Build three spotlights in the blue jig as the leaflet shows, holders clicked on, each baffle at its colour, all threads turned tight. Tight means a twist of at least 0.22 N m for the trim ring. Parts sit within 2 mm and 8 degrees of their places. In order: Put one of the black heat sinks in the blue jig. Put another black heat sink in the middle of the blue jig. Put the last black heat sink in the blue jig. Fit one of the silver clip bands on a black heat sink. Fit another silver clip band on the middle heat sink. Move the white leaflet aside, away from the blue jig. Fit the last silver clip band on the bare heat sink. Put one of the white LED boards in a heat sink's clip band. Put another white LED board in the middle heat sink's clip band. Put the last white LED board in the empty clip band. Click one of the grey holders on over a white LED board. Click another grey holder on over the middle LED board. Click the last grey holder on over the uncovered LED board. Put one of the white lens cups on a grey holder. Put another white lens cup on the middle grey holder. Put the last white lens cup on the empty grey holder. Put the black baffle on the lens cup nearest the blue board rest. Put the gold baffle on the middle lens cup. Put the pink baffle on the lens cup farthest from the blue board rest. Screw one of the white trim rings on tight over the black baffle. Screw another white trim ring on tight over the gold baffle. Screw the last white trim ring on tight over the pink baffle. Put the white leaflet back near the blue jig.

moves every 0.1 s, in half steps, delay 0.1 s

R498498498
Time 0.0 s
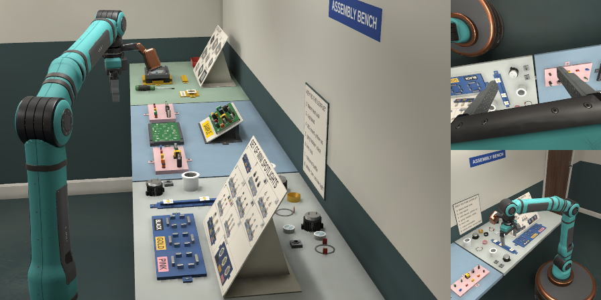C519 R405635780500600500479500598110

B501503500
B502511500
B504522500
B506533500
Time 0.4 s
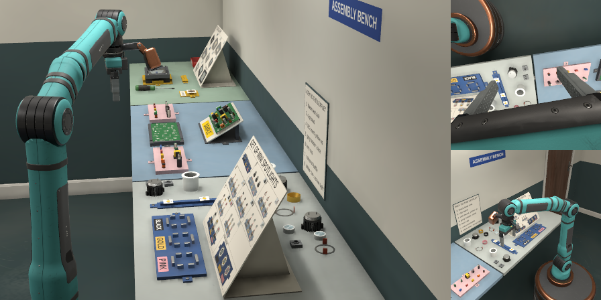C519 R405635783500600500479500598110

B507543500
B508551500
B510557500
B511562500
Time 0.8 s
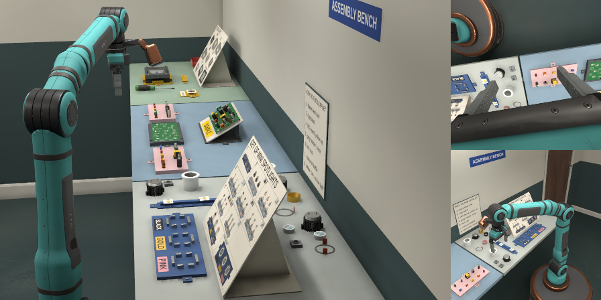C519 R404635803500600500479500598110

B511565500
B511565500
B512564500
B511562500
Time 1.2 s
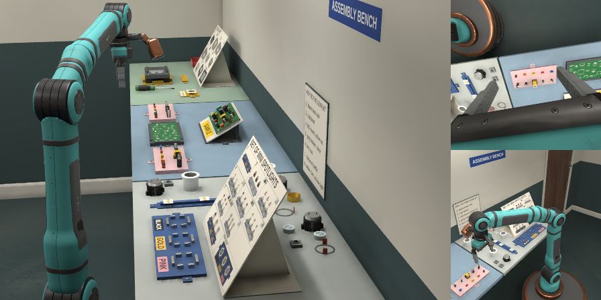C519 R403635835500600500479500598110

B510557500
B509550499
B507542500
B505532500
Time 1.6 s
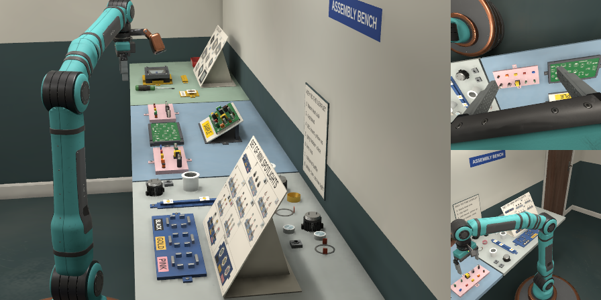C519 R403635856500600500479500598110

B504521500
B502510500
hold
hold
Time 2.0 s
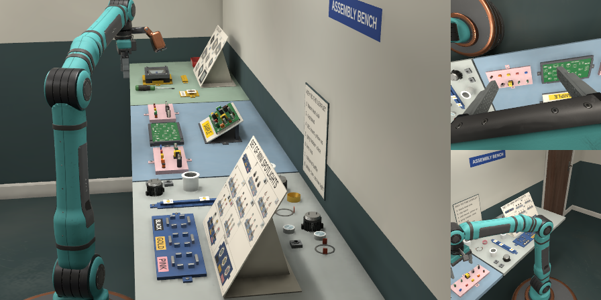C519 R402635863500600500479500598110

hold
hold
R501486488500500500460
R506476473500500500460
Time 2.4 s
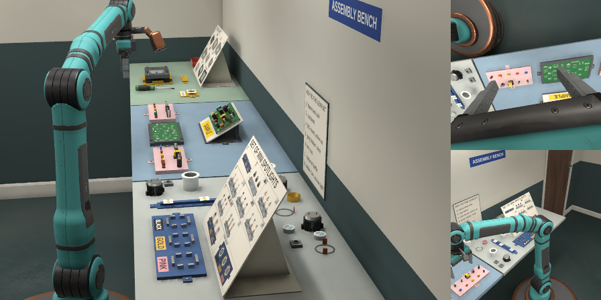C519 R402635863500600500479500598098

R517476442500500500470
R527490414
R534510393
R536524383
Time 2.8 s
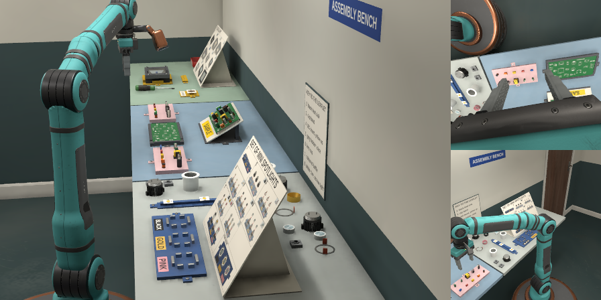C519 R406633853499600500479500598068

R538538381
R538546383
R537550385
R535552385
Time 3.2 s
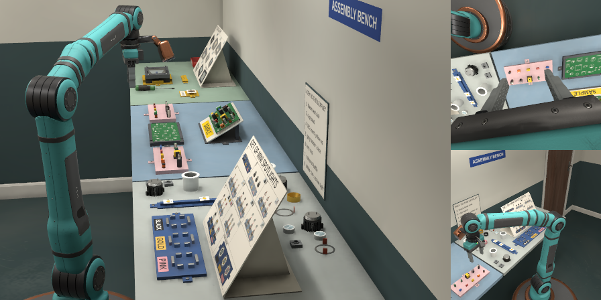C519 R412640834499600500479500598068

R535554387500500498500
R535558387
R535560389
R536560389
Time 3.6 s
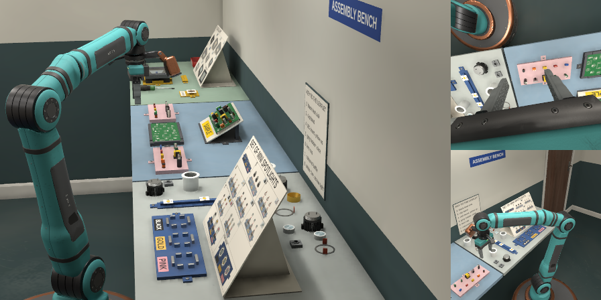C519 R419650814499600500479500598068

R534560391
R534562391
R534564393
R536566393
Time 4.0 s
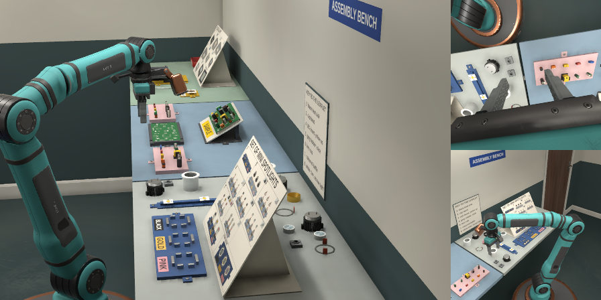C519 R426662793499600501479499598068

R535566395
R533568395
R532574399
R531578404
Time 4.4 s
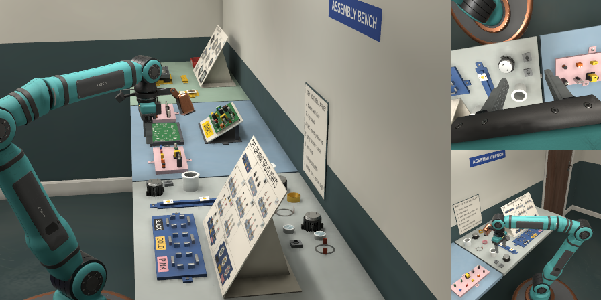C519 R431673777499600501479499598068

R525582422
R519582441
R512568466
R506550483
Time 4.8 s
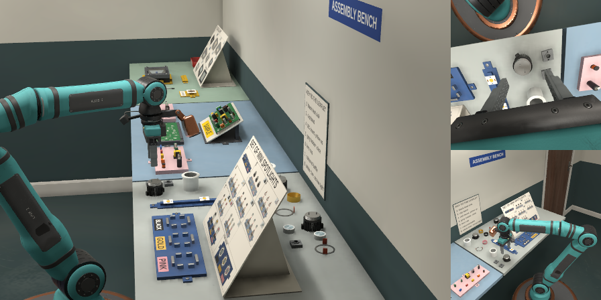C519 R436689764499600501479499598068

R504528493
hold
R500502500
hold
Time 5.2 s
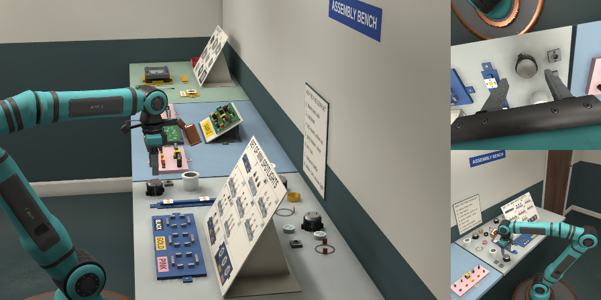C519 R436692763500600500479500598068

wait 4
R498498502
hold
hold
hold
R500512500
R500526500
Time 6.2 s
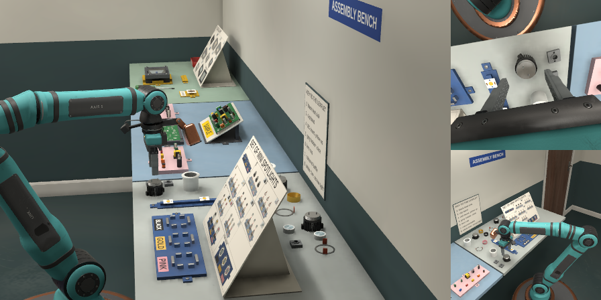C519 R436692763500600500479500598068

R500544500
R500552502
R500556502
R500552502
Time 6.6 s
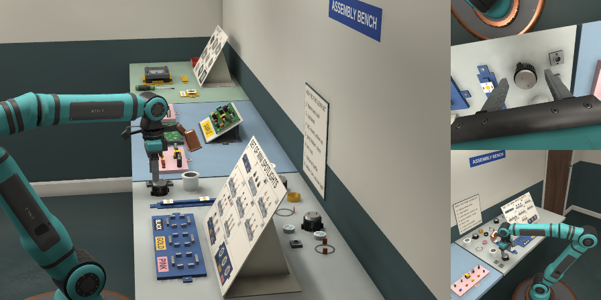C519 R436700763500600500479500598068

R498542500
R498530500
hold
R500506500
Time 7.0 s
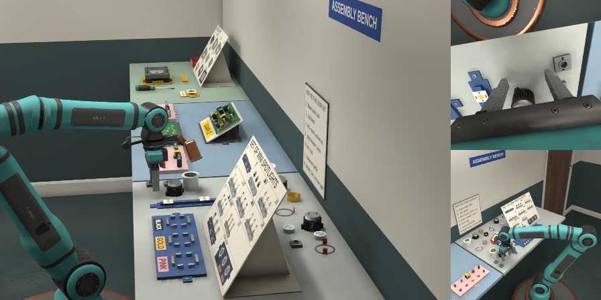C519 R436707763500600500479500598068

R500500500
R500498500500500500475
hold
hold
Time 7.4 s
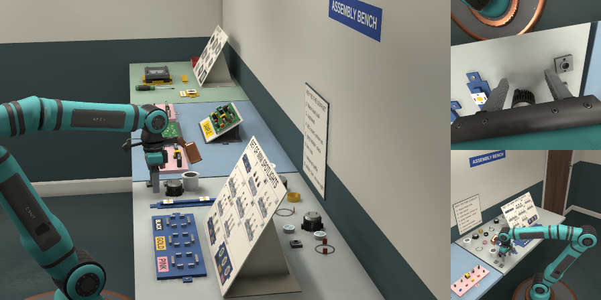C519 R436708763500600500479500598064

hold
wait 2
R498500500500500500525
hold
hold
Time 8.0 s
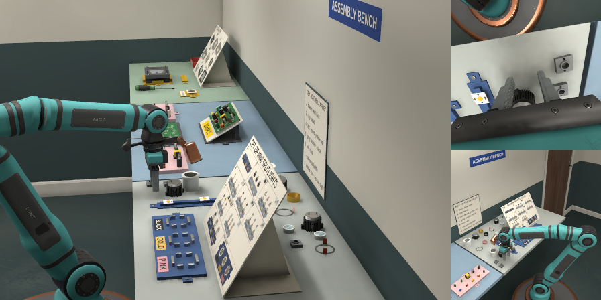C519 R436707763500600500479500598053

hold
R500488500
R500472500
R500452500
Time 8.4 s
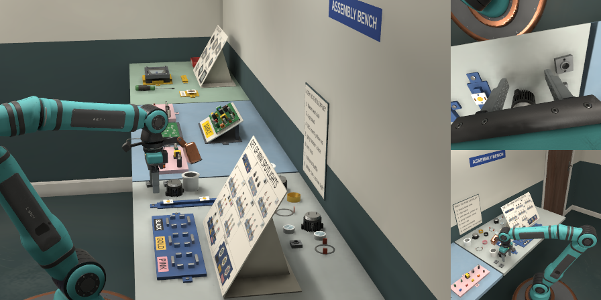C519 R436707763500600500479500598068

R498438500
R498436502
R498442502
R500458500
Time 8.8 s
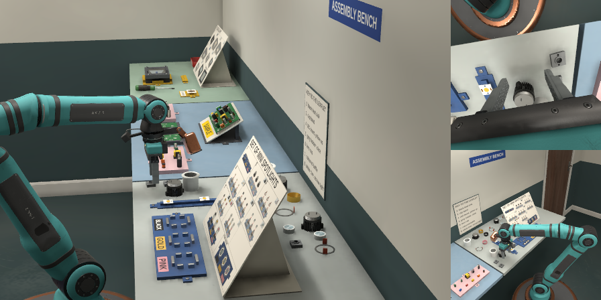C519 R436697763500600500479500598068

hold
R500490500
hold
hold
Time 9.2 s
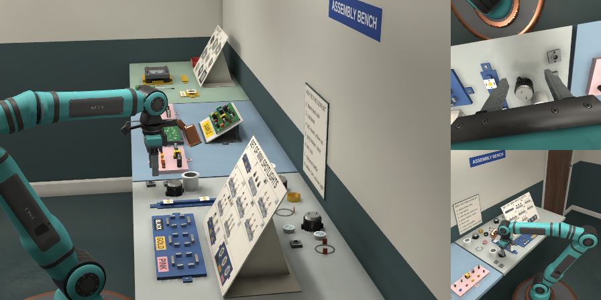C519 R436693763500600500479500598068

hold
R502488500
R508478500
R529478496
R550488495
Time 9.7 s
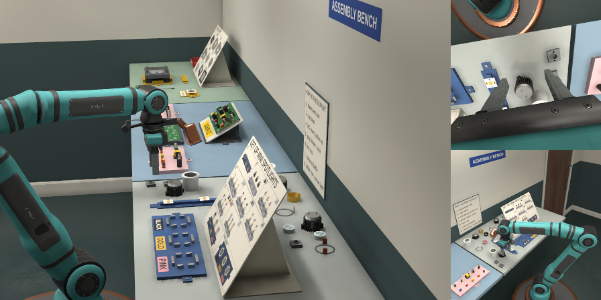C519 R437691763500600500479500598068

R567504494
R571516495
R559518494
R542512495
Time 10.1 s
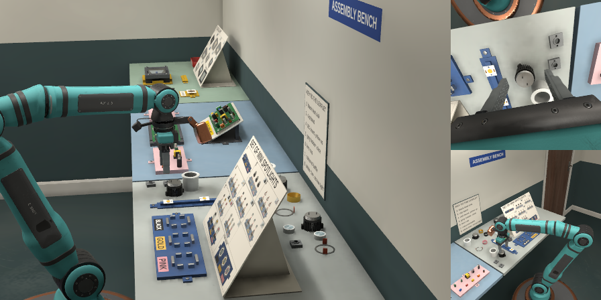C519 R447691762499600500479500598068

R523504497
hold
hold
hold
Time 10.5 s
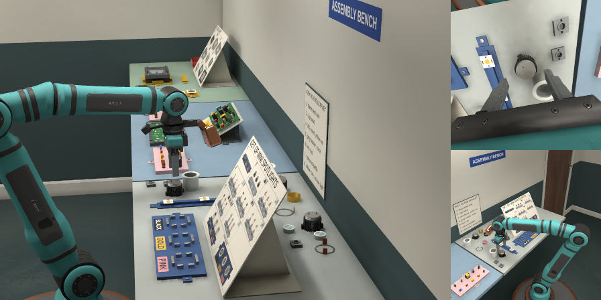C519 R452693762499600500479500598068

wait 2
R498512500
R498526500
R498544500500502498500
R498552500
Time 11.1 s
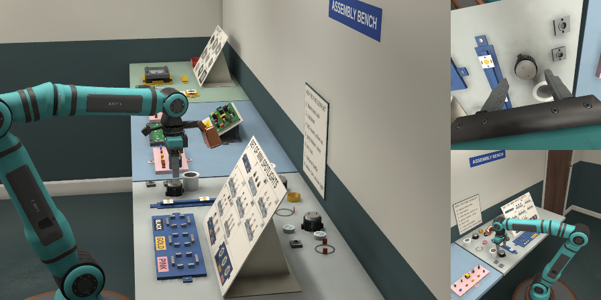C519 R452696762500600500479500598068

R498554500
R498548500
R498536500
R498526500
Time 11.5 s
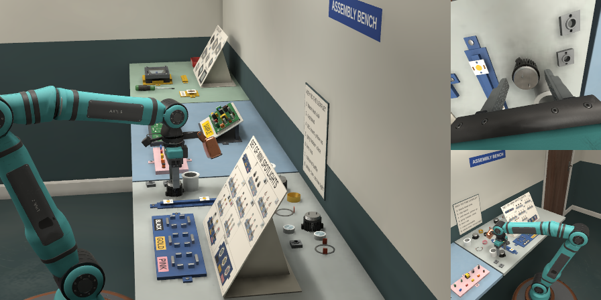C519 R452705762500600500480500598068

R498514500
hold
hold
R498498500500500500475
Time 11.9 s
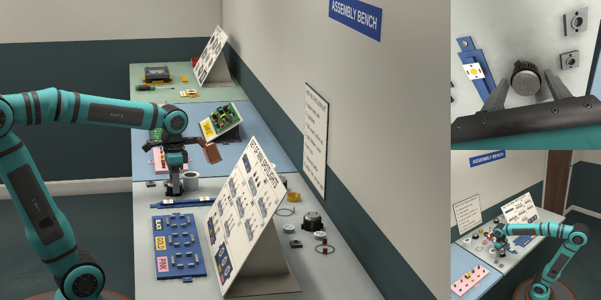C519 R452707762500600500480500598068

hold
hold
hold
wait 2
R498482500
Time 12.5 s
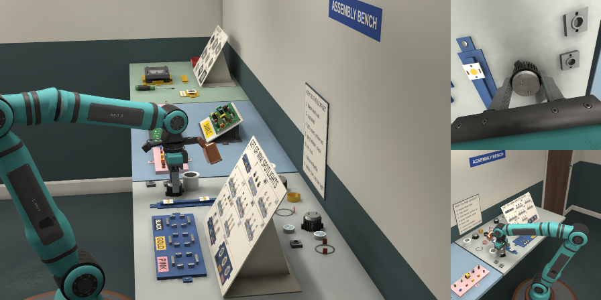C519 R452707762500600500480500598051

R499464494500498500500
R502442472500486500500
R506434444500472500500
R506440411500454500500
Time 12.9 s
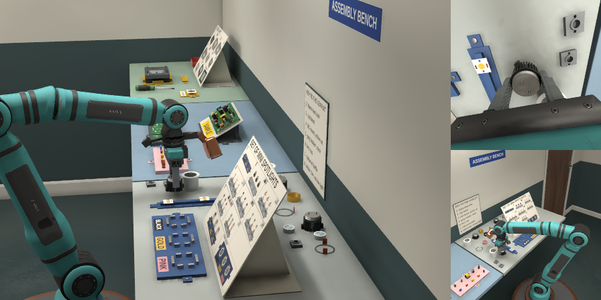C519 R453701759500600500475500597051

R511454389498442499500
R511472376498430499500
R512482371498422499500
R513490370498418499500
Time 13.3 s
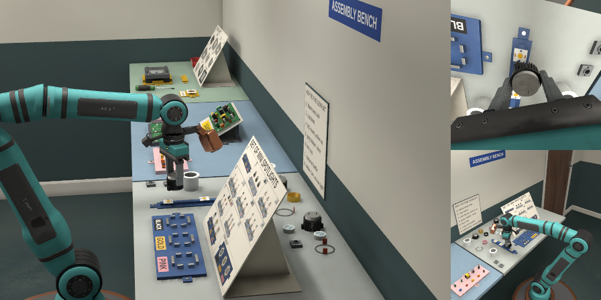C519 R455694738500600501438499579051

R514494369498418499500
R514500367497422500500
R514506368497428500500
R511514379496440500500
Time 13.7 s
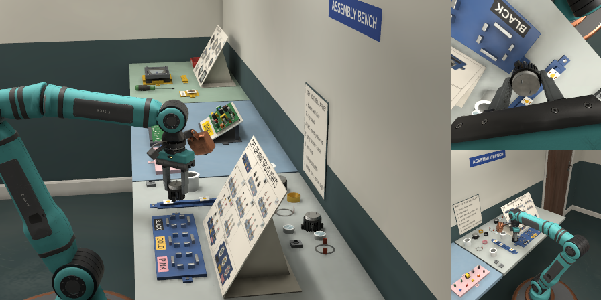C519 R457693718500600502411500546051

R509524396496452500500
R506530428496470499500
R504530455498484501500
R501520479
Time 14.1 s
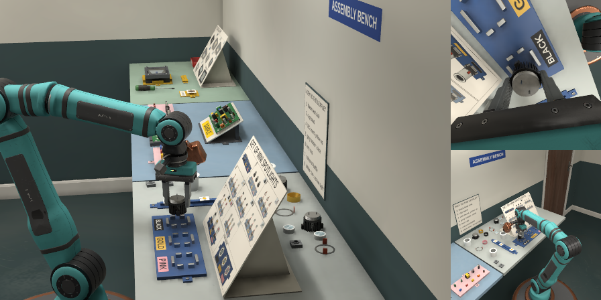C519 R459698701500600500402500521051

hold
hold
hold
hold
R498504500
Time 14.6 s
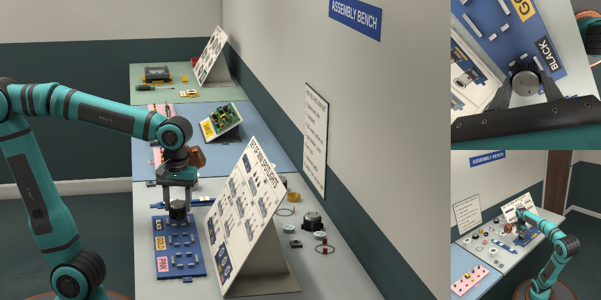C519 R459700700500600500402500520051

R498508500
R498510500
R498510500
R498512500
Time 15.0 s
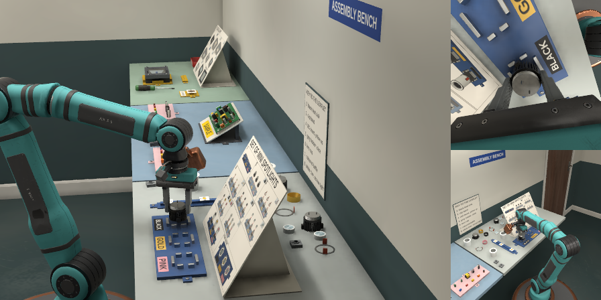C519 R459701701500600500402500520051

R498514498
R500516498
R500516498
R498510500
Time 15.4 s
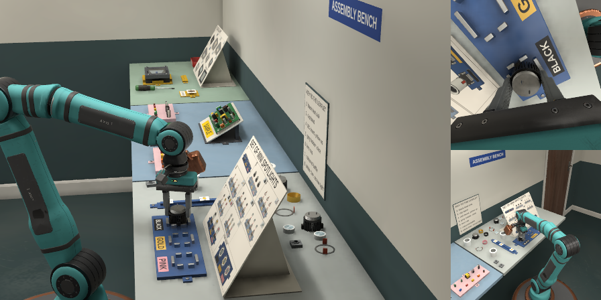C519 R459704700500600500402500520051

R498504500
hold
hold
R498500500500500500513
hold
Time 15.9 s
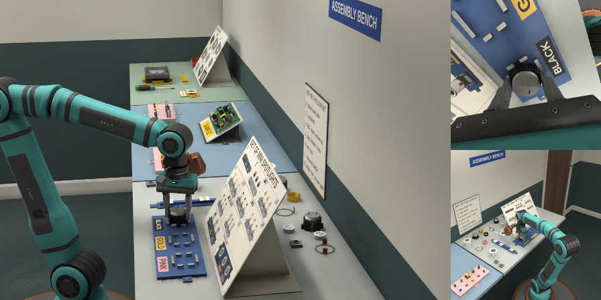C519 R459705701500600500402500520054

hold
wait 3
R498480498
R500462500
R502440502
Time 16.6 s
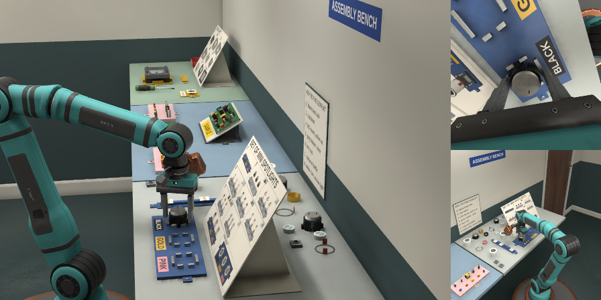C519 R459705701500600500402500520064

R508428509
R530430526500498500500
R557440549500494500500
R582460569500488500500
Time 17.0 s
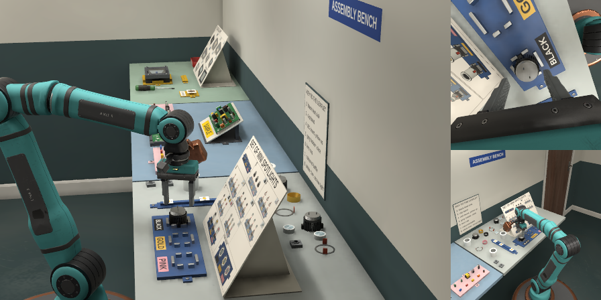C519 R462692703500600500402500520064

R593476580500484500504
R598490584500482500500
R600496586502480500500
R601500587502478498500
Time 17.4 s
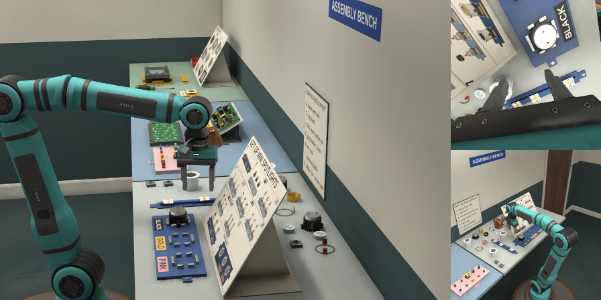C519 R478688716500600499401500511068

R600504587502476498500
R599506589502474498500
R602508588502474500500
R602508588502474500500
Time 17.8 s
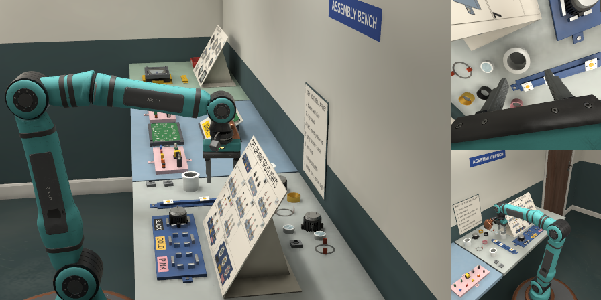C519 R496689731500600500400500496068

R601510586502476500500
R600510586500476498500
R600510588500476498500
R601508588500478498500
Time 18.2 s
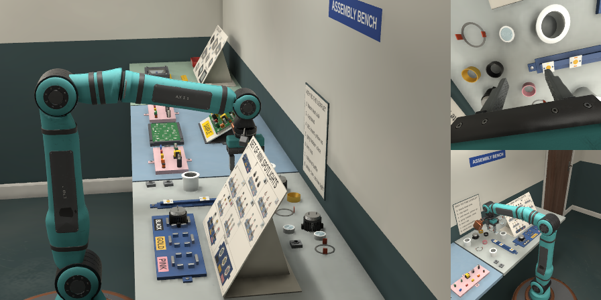C519 R513691746500600499402500482068

R599508586502482498500
R592506580502486499500
R582504572502488501500
R564502554
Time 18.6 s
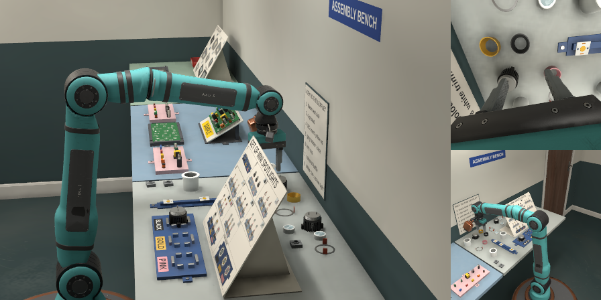C519 R529692759500600500404500472068

R545500539
R523498520501498498500
hold
hold
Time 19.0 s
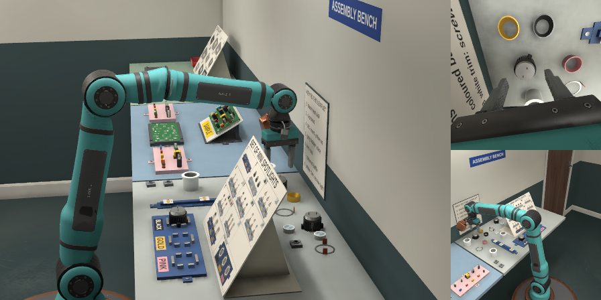C519 R538693767500600500405500469068

hold
hold
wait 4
R496510499
R496526499
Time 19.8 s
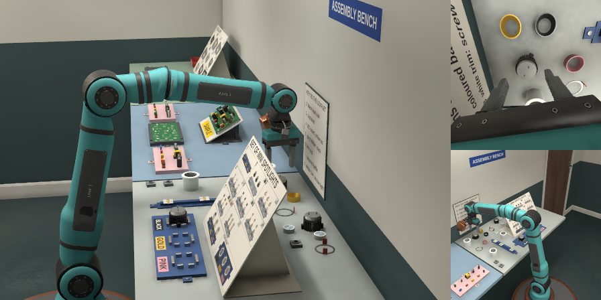C519 R538693767500600500405500469068

R496542499
R496552499
R496552499
R498548499
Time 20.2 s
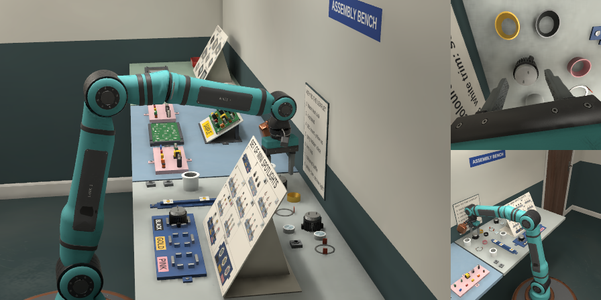C519 R538702767500600500405500469068

R498536499
R498526499
R498512499
hold
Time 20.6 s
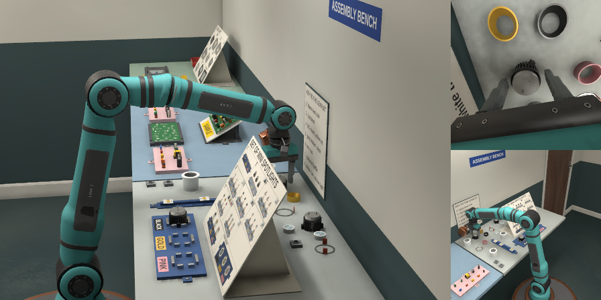C519 R538707767500600500405500469068

hold
R498498499500500500475
hold
hold
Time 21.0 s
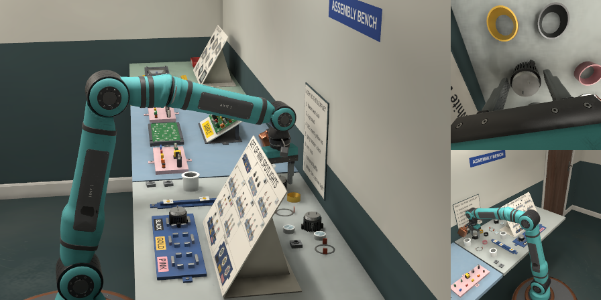C519 R538707767500600500405500469054

hold
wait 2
R496480499
R489462494
R464444482500498500500
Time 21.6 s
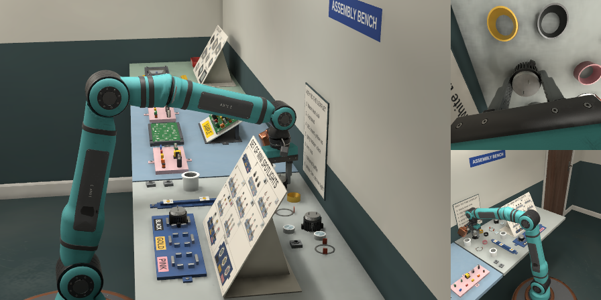C519 R537705767500600500405500469051

R435436466500496500500
R409440451500494500500
R394450439500492500500
R391460430500490500500
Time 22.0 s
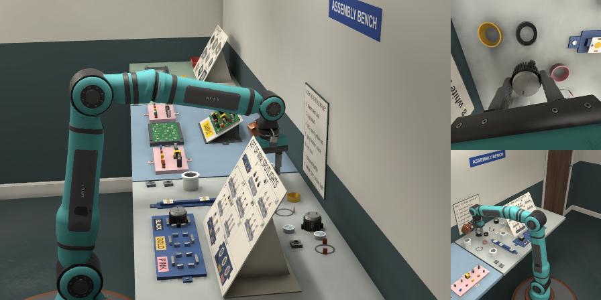C519 R524695760501600500406501466051

R391468426500488500500
R393472422499488502500
R392476420499486502500
R395478416499486502500
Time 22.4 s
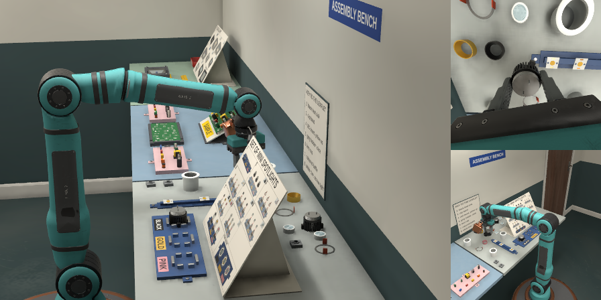C519 R508691749501600501409501460051

R397480412497484501500
R400482407497484501500
R405482404497484501500
R409484400500484500500
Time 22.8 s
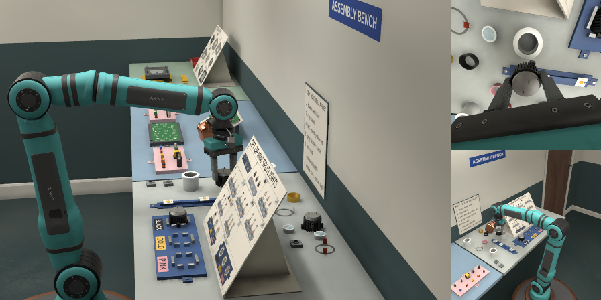C519 R489688731501600500414501450051

R411486398499484502500
R416486392499484502500
R421488390497484501500
R428490386497484501500
